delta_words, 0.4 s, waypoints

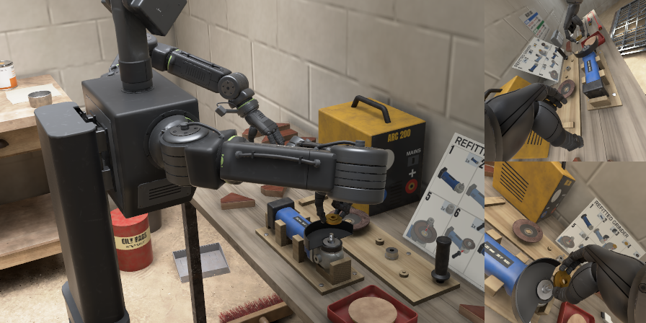R 168 702 1233, 1 100 1, 89 -1 45, 29, tips 13 18 104, 20 58 105, 5 62 105, -8 36 47, -18 35 43. L 24 676 1550, 0 100 0, -84 0 55, 62, tips 13 -2 104, 17 -76 105, 3 -77 105, -10 -77 102, -23 -76 91. Base. Camera 856, -2 41 91, 100 5 0

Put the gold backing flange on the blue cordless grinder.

R left 2 down 4 near 2 tipaway 0 close 14t501512498i499496500m500490498r500499500l500500500 L right 0 open 1t500500500i500500500r500500500l500498499 B500500500
